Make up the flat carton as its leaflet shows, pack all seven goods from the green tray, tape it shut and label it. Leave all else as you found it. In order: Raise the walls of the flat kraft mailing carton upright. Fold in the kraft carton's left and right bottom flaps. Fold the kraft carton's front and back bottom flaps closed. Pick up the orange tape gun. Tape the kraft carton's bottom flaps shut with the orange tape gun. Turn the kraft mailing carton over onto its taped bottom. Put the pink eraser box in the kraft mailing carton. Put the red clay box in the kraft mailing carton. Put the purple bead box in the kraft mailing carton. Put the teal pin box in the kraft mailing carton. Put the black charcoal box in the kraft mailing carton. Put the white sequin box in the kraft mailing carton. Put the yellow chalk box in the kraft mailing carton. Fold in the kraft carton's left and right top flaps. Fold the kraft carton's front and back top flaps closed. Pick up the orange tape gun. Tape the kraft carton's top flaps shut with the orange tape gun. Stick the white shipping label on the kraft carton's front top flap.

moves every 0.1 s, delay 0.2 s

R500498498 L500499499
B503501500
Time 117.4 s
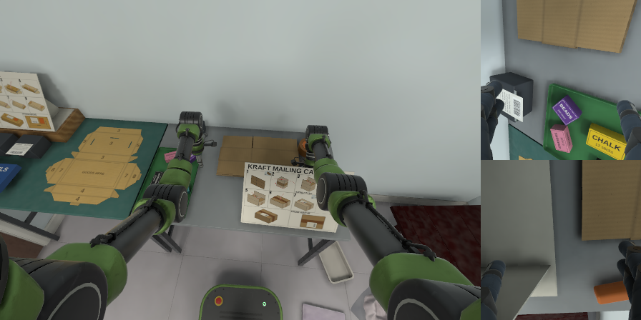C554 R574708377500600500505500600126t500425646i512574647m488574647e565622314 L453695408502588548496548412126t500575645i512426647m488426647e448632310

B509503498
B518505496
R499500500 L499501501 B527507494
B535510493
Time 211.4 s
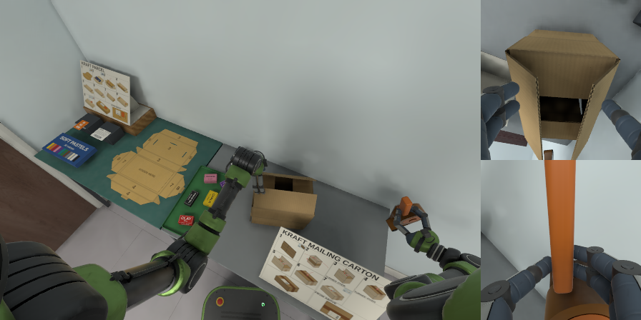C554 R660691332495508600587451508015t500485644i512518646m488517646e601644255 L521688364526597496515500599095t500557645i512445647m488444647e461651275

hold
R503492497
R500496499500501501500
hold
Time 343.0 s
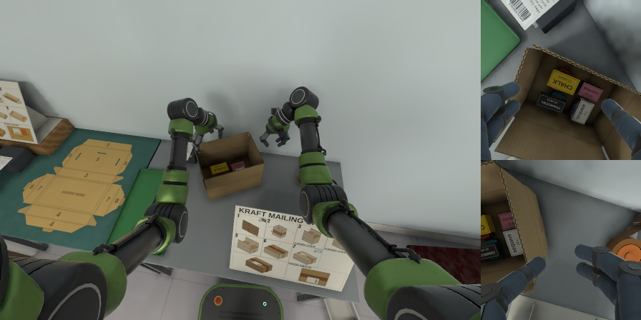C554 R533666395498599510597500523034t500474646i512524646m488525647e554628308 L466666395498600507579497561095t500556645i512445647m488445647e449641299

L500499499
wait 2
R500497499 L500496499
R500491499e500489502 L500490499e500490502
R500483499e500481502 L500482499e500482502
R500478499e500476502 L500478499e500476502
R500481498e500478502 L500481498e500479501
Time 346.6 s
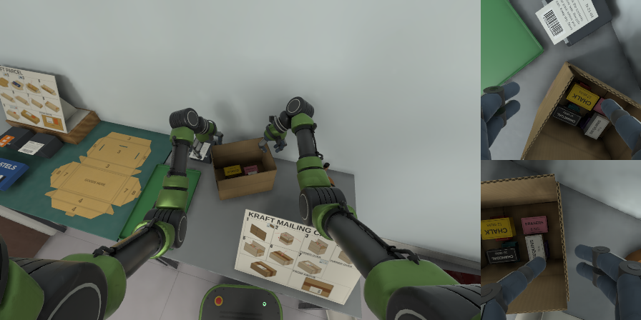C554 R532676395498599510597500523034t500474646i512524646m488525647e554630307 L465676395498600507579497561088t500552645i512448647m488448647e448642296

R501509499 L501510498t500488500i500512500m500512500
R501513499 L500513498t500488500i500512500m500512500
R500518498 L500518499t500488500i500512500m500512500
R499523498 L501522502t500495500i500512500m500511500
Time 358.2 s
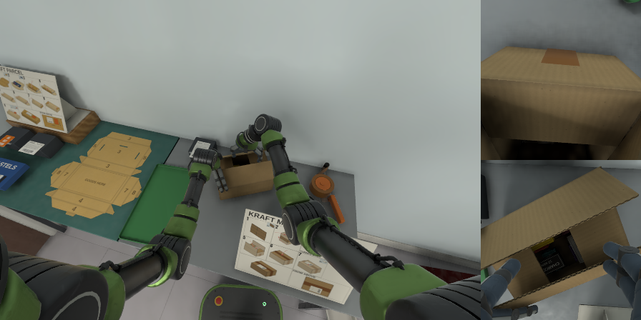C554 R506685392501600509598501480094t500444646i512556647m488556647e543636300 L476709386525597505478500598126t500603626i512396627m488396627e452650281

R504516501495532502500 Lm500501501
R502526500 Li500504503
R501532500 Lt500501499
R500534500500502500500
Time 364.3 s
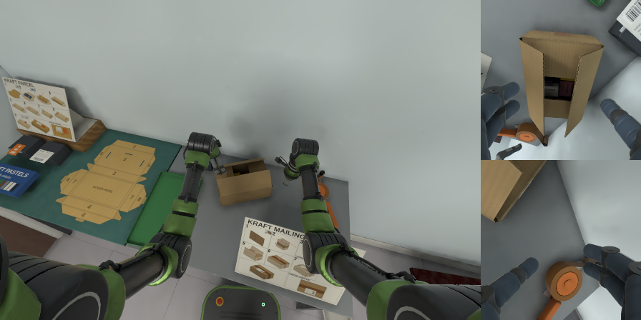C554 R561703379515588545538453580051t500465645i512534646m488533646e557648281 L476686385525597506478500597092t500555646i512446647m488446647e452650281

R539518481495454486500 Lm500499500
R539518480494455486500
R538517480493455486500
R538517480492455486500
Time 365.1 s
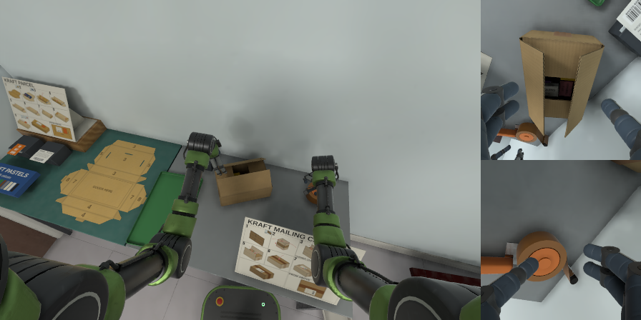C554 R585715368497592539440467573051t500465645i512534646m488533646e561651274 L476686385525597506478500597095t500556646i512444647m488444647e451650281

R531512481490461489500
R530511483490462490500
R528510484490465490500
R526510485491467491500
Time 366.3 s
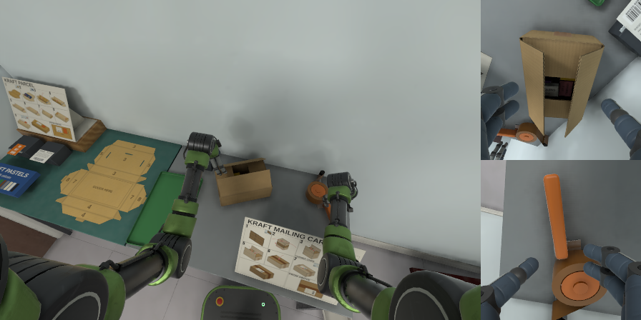C554 R608724355499600507401500488051t500465645i512534646m488533646e564652268 L476686385525597506478500597095t500556646i512444647m488444647e451650281

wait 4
R498499499
hold
hold
hold
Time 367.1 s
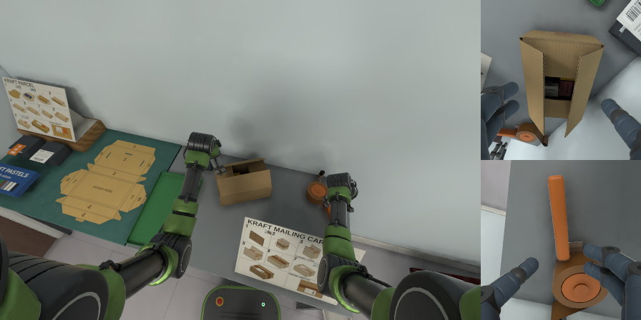C554 R608724355499600507401500488051t500465645i512534646m488533646e564652268 L476686385525597506478500597095t500556646i512444647m488444647e451650281

hold
R500512500t500504500i500495500m500495500
R500526501500499500500
R500537502t500504500
R499540502t500504500i500496500m500495500
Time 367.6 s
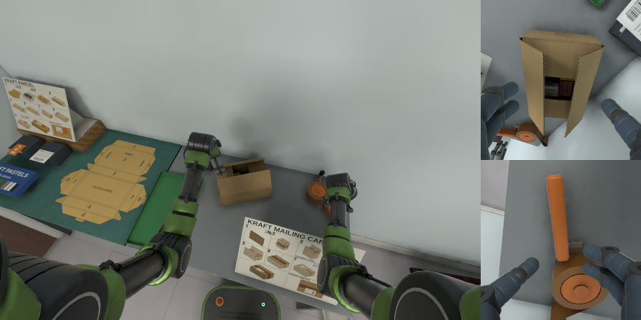C554 R608726355499600507401500488048t500467645i512532646m488532646e564652268 L476686385525597506478500597095t500556646i512444647m488444647e451650281

R499536501t500504500i500496500m500495500
R499529501t500504500i500496500m500495500
R499519500t500504500i500496500m500495500
Rt500504500i500496500m500495500
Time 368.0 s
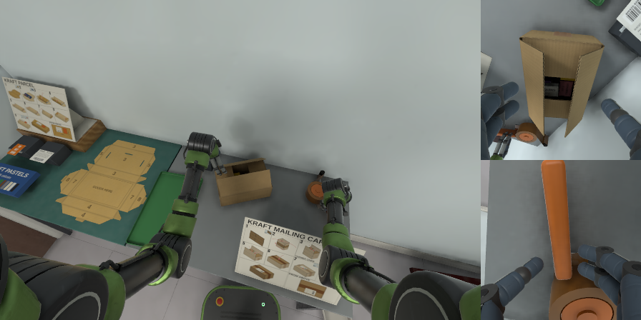C554 R608739356499600506401500487038t500472645i512527646m488526646e566651273 L476686385525597506478500597095t500556646i512444647m488444647e451650281

Rt500504500i500496500m500495500
Rt500504500i500496500m500495500
Rt500504500i500496500m500495500
Rt500504500i500496500m500495500
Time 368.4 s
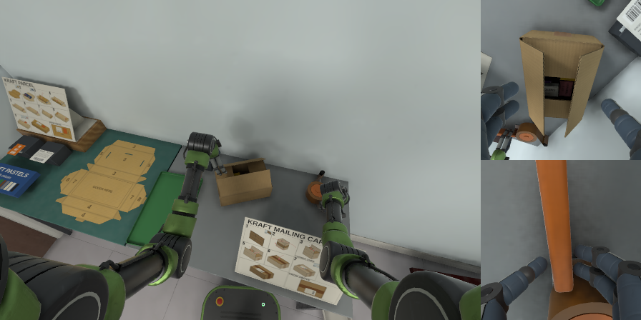C554 R608742356499600507401500487027t500477645i512522646m488520646e567650276 L476686385525597506478500597095t500556646i512444647m488444647e451650281

Rt500504500i500496500m500501500
Rt500504501i500496501m500501500
Rt500499500i500496500
Ri500499500
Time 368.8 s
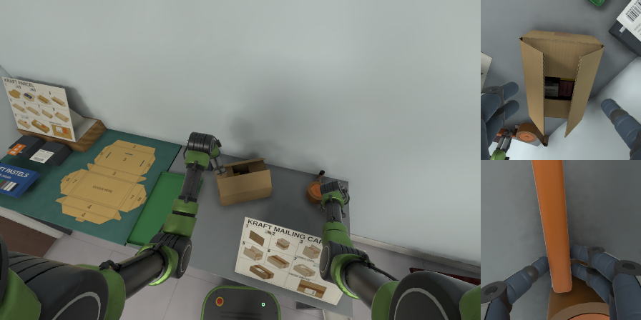C554 R608742356499600507401500487021t500480645i512519646m488518647e567650276 L476686385525597506478500597095t500556646i512444647m488444647e451650281

Rt500511496i500492497m500491497
Rt500522491i500484494m500483494
Rt500529485i500478490m500477490
R499498499500501501500t500527486
R497497499500504506500i500477490
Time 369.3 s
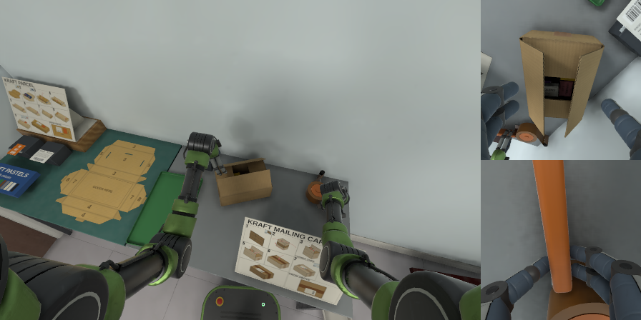C554 R608742356499600507401500487017t500483645i512517646m488517646e567650275 L476686385525597506478500597095t500556646i512444647m488444647e451650281

R495495498500507512500
R494493498500509516500
R493491498500510519500
R493491498500511521500
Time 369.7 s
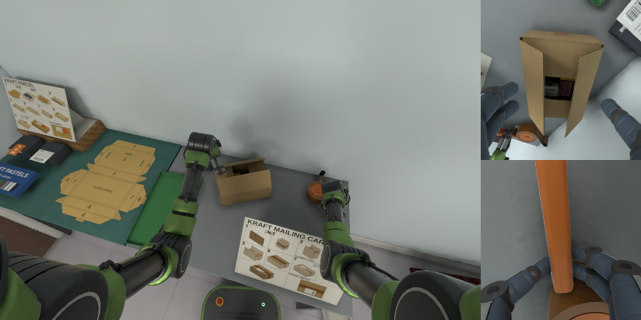C554 R608742356494600507401495490015t500484644i512517646m488517646e568649276 L476686385525597506478500597095t500556646i512444647m488444647e451650281

R493492497500511521500t500524488i500476489m500476489
R495493497500509516500
hold
hold
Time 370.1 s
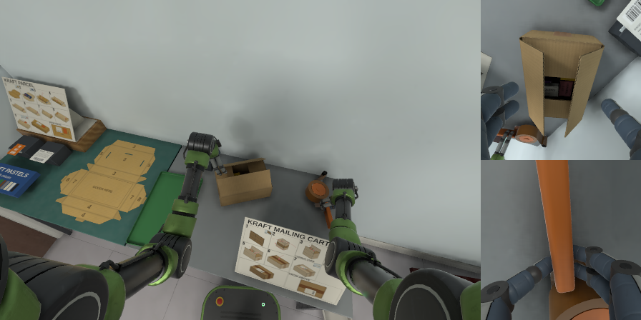C554 R605740355474596508403474502015t500485643i512517647m488518647e571648277 L476686385525597506478500597095t500556646i512444647m488444647e451650281

hold
hold
R497497499502505510500
R495495499503511519500
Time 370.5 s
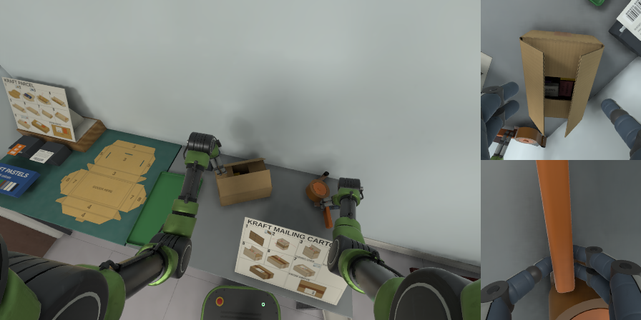C554 R604739355467594509406466506015t500485643i512517647m488517647e572648278 L476686385525597506478500597095t500556646i512444647m488444647e451650281

R494493499504517527500
R492491500505520529500
R491490502505522529500
R490489503506523528500
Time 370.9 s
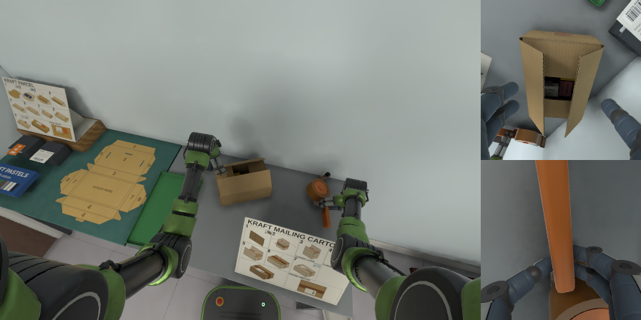C554 R603739355454588515413452514015t500485643i512517647m488517647e576646279 L476686385525597506478500597095t500556646i512444647m488444647e451650281

R490488505506524527500t500523489m500475488
R492488506507524527500
R494488506508524527500
R496488507508524527500
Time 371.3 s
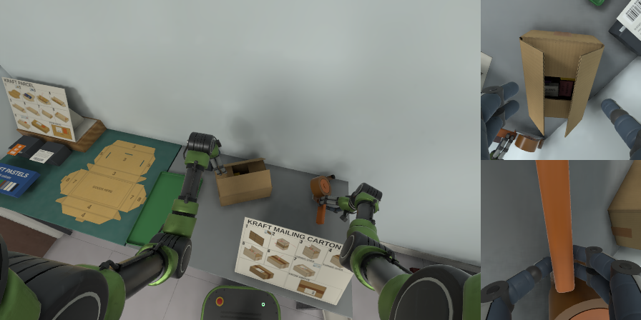C554 R599735357434566536442425530015t500485643i512517647m488517647e582645279 L476686385525597506478500597095t500556646i512444647m488444647e451650281

R499481508506524527500
R501473510502523527500
R503463512498522528500
R505456513495521528500
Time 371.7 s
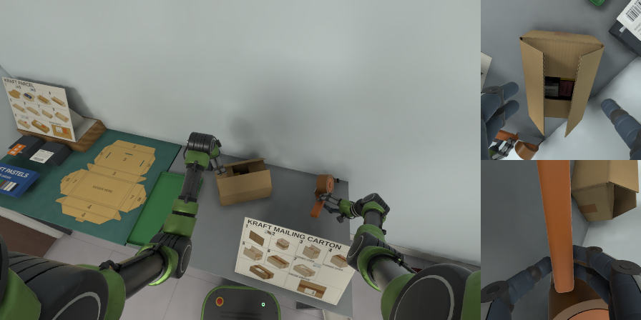C554 R597731360430545556471411535015t500484644i512517646m488517647e585644278 L476686385525597506478500597095t500556646i512444647m488444647e451650281

R510452512494519529500
R515452511495518530500
R521452509495517531500
R524453508495516530500m500478489
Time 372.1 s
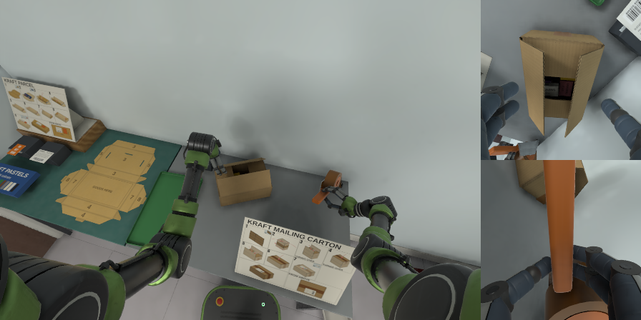C554 R600717365435524572514411543015t500484644i512517646m488516646e589643277 L476686385525597506478500597095t500556646i512444647m488444647e451650281

R524451507494515528500
R523451507492514526500
R521450506490512524500
R521450506489512523500
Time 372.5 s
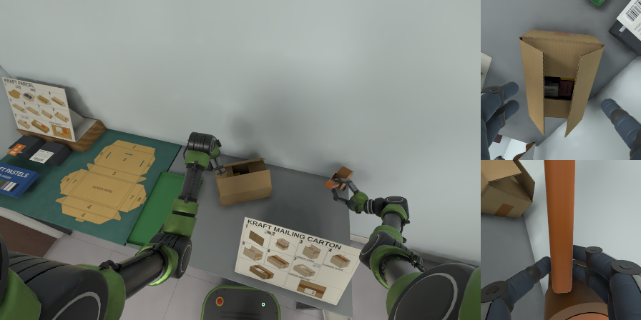C554 R608702369444510582550425543015t500484644i512517646m488515646e593641277 L476686385525597506478500597095t500556646i512444647m488444647e451650281

R524451504489512524500
R527453503489512525500
R530455501490512526500
R531459500491511525500
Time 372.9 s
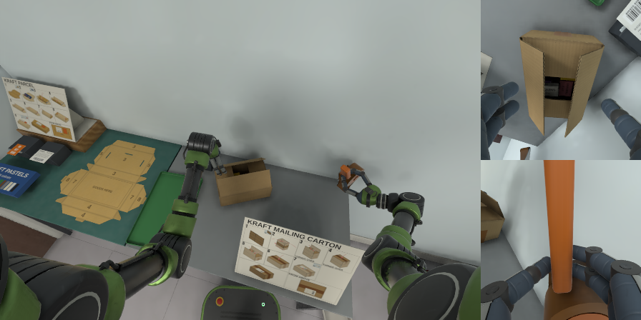C554 R614688371453508588571444543015t500484644i512517646m488516646e594641276 L476686385525597506478500597095t500556646i512444647m488444647e451650281

R523470499494508518500
R512482498
hold
R499496499
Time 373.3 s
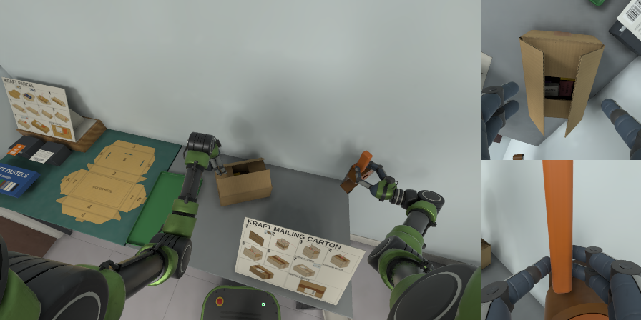C554 R624676372462507592588471538015t500484644i512517646m488516646e597640275 L476686385525597506478500597095t500556646i512444647m488444647e451650281

hold
hold
B500503500
Rt500524490i500475488 B501510500
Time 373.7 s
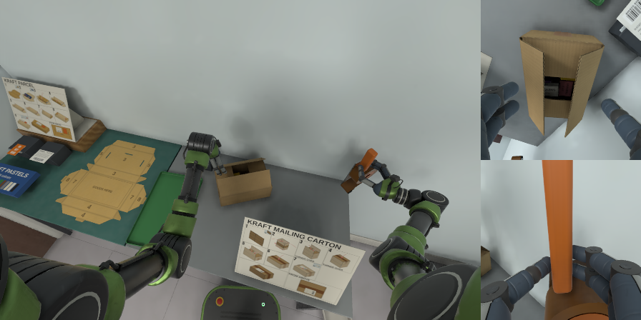C554 R626674372463506593589475537015t500484644i512517646m488516646e597640275 L476686385525597506478500597095t500556646i512444647m488444647e451650281

B502521500
B503533500
B504544500
Rt500526488i500477489 B505553500
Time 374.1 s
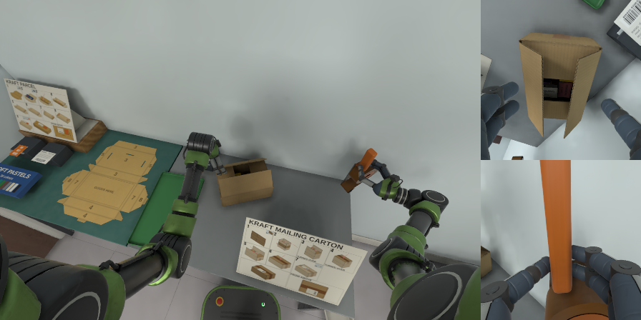C554 R624675372463506593589475537016t500483645i512516646m488515646e592640275 L474686385524597506478500597095t500556646i512444647m488444647e446650281

B506560500
B506564500
B506566501
R501498498500500499500 B506566501
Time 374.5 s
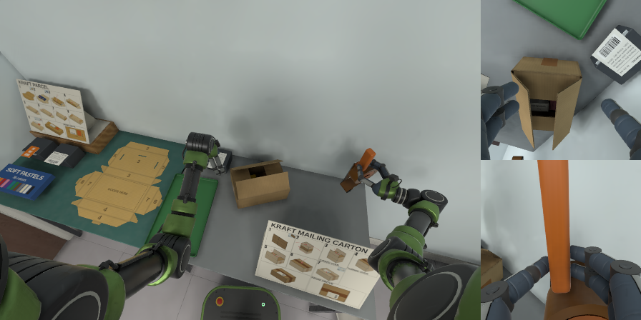C554 R625674372463506593589474537016t500482645i512516646m488515646e596640275 L475686385525597506478500597095t500556646i512444647m488444647e450650281

B507564500
B506560500
B505555500
B504548500
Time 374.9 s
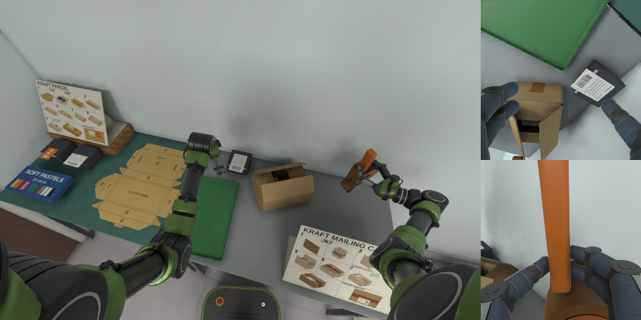C554 R626674372463507593589474537016t500482645i512516646m488515645e595640275 L476686385525597506478500597095t500556646i512444647m488444647e448650281

B504539500
B503528501
B502517500
hold
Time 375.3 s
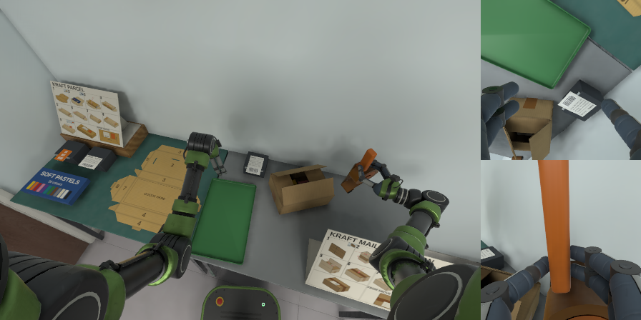C554 R626674372463507593589474537016t500482645i512516646m488515645e599640274 L477686385525597506478500597096t500556646i512444647m488444647e453650281

hold
hold
hold
hold
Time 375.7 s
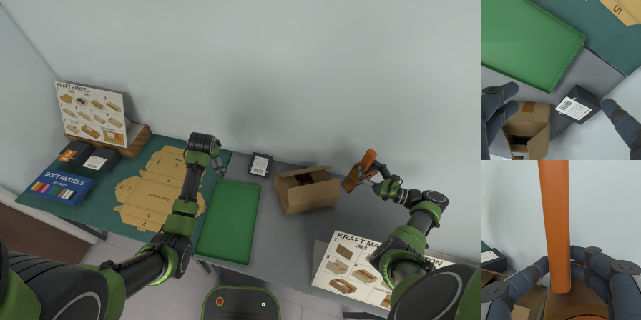C554 R626674372463507593589474537016t500482645i512516646m488515645e598640274 L477686385525597506478500597096t500556646i512444647m488444647e452650281

hold
hold
hold
hold
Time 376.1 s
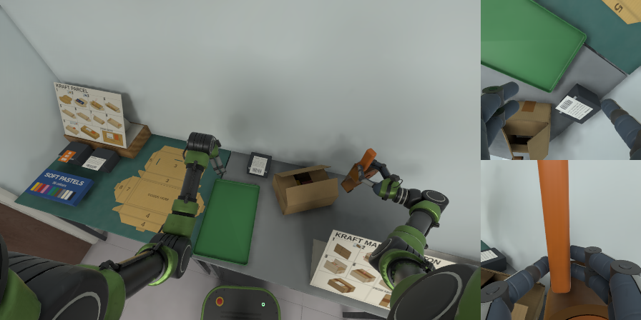C554 R625674372463507593589474537016t500482645i512516646m488515646e597640275 L476686385525597506478500597096t500556646i512444647m488444647e451650281

hold
R499501498 L499502499
R498506499e500508501 L498508499e500508502
R497511499e500513501 L497513499e500513502
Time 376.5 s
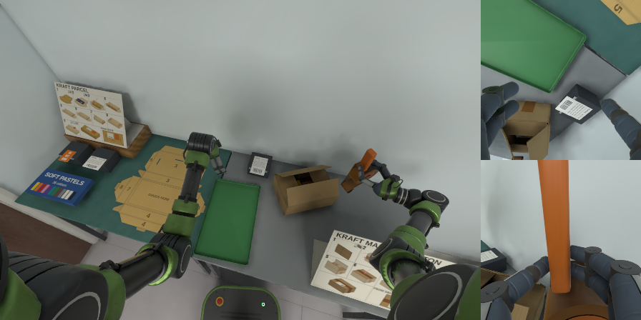C554 R626674372463507593589474537016t500482645i512516646m488515646e597640275 L476686385525597506478500597096t500556646i512444647m488444647e451650281

R497511499e501514501 L498512498e500514502
R498505499
L499502499
hold
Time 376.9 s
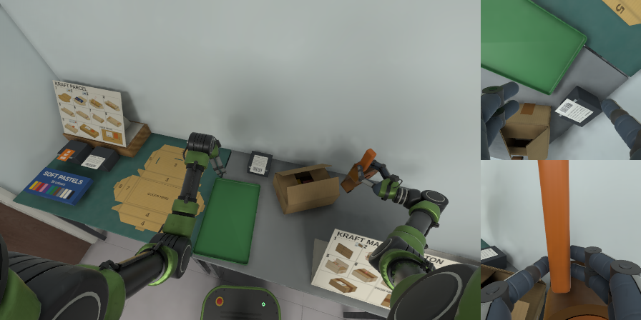C554 R625674372463507593589474537016t500482645i512516646m488515645e597640275 L476687385525597506478500597096t500556646i512444647m488444647e451650281

hold
hold
hold
R500499502501501498500 L514500497500500497500
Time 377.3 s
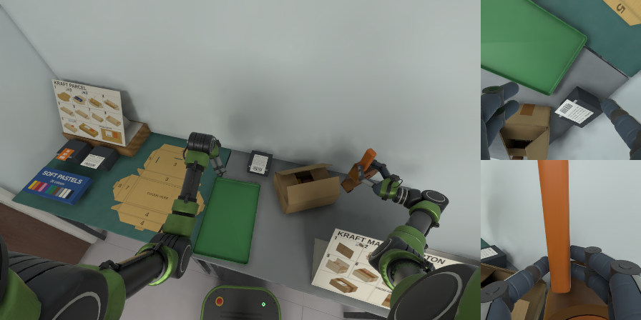C554 R625674372463507593589474537016t500482645i512516646m488515645e597640275 L476686385525597506478500597096t500556646i512444647m488444647e451650281

R501500505501502497500 L531502495500501494500
R503500508501504497500 L548503493501501491500
R503501510501505497500 L558504492501502489500
R503501511501505497500 L564504491501502488500
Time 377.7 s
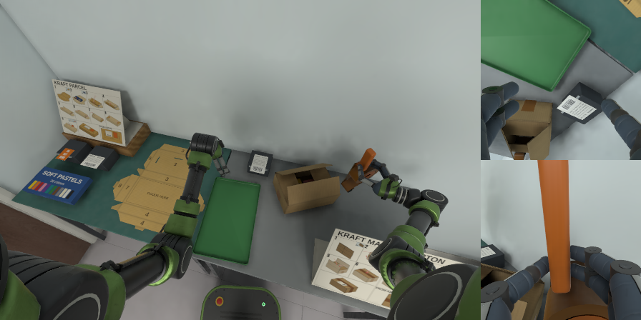C554 R626674373464507593589473536016t500482645i512516646m488515645e597640275 L482687384528596506478501598096t500556646i512444647m488444647e452650281

R502502512501505498500 L568505490500502487500
R501502513500506499500t500526487m500480490 L571504489500501486500
R501502514500506500500 L572505488500501486500
R500502515500506501500 L573504488501501486500
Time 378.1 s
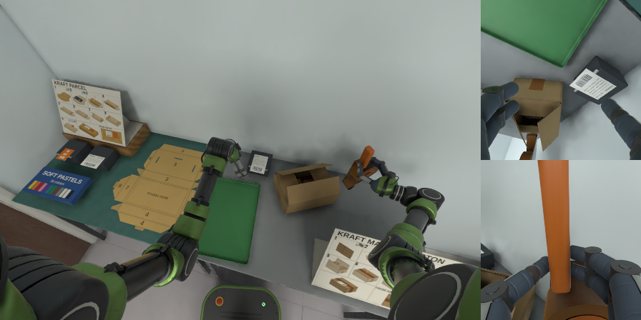C554 R627676377470507595590471531016t500482645i512516646m488515645e597640276 L503688382540591506480503598096t500556646i512444647m488444647e455650280

R499502515500506502500 L573504488501502486500
R498503514500506502500 L573504488501502485500
R498503514500506503500 L571503487500501485500
R497503513500506503500 L567503487500501486500
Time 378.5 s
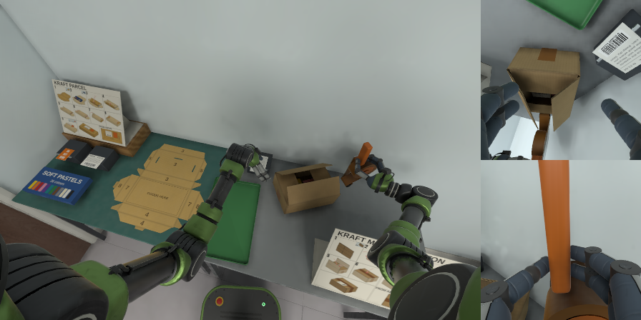C554 R628677382476507597593473525016t500483645i512516646m488515645e596639278 L527690379554584506482505598096t500556646i512444647m488444647e461649281

R497502512500506504500 L562502488500501487500
R497501510499505504500 L556502489500501489500
R496501508499504504500 L548501490500501490500
L532500492
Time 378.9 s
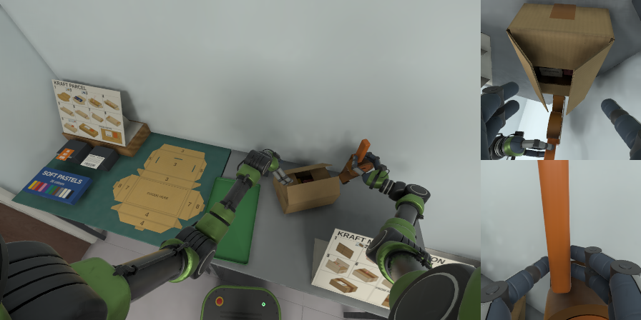C554 R627679387482506598595477519016t500483645i512516646m488515645e596638280 L549691376566575505484507599096t500556646i512444647m488444647e467647282

R497499502
L505499498
hold
hold
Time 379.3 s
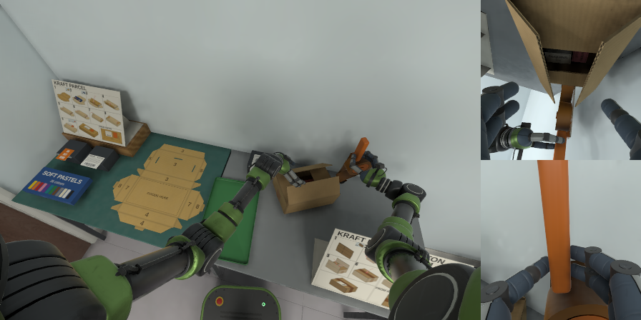C554 R627679389485507599597480516016t500483645i512516646m488515645e595638281 L560692374571571504486508599096t500556646i512444647m488444647e472645284

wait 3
R498497498 L497498499
L496498499
hold
hold
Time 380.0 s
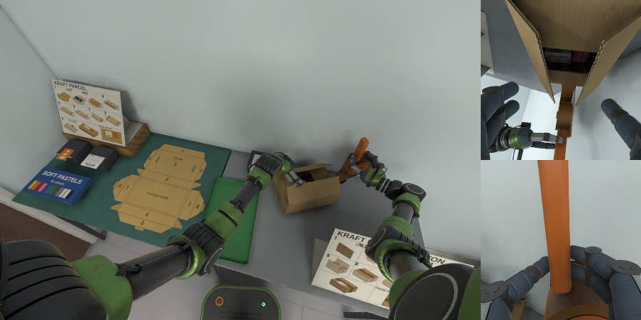C554 R627679389485507599597480516016t500483645i512516646m488515645e595638281 L560691374571570504486508599096t500556646i512444647m488444647e472645284

R498497498
hold
hold
R498498498 L499510498500500499500t500493500i500507500m500508500
R497498498501499500500 L500520498499501499500t500489500i500511500m500512500
